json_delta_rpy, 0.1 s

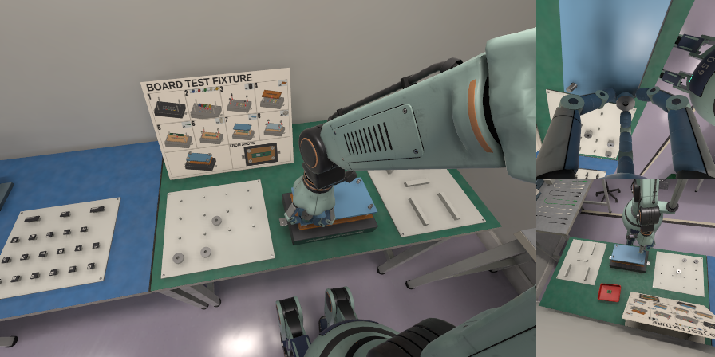R 277 60 118, -1 0 -100, -97 26 0, 35, tips 0 -25 147, 22 13 146, -22 13 146. Base. Head -10 56. Camera 50 198 643, 55 -10 -83, -17 -98 0

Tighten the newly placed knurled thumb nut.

{"arm": {"grip": 0.19, "thumb": {"thumb_x": 0.0, "thumb_y": 2.6, "thumb_z": 0.0}, "index": {"index_x": -1.5, "index_y": -1.1, "index_z": 0.0}, "middle": {"middle_x": 2.0, "middle_y": -1.1, "middle_z": 0.0}}}
